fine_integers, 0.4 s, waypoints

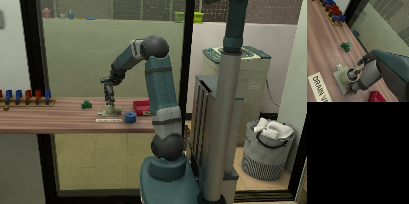R 286 -518 76, 0 0 -100, 37 -93 0, 45, tips 15 6 124, 15 88 126, 6 44 74. Base. Camera 218 878 622, -11 -92 -37, -99 10 4
28576,-51849,7622,-30816,-5936,-27,4527,1484,571,12440,1469,8818,12557,625,4378,7382,0,0,0

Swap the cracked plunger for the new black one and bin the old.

28618,-51821,7631,-30827,-5952,-61,2922,1484,1671,12440,1469,7718,12557,626,4379,7394,13,0,2
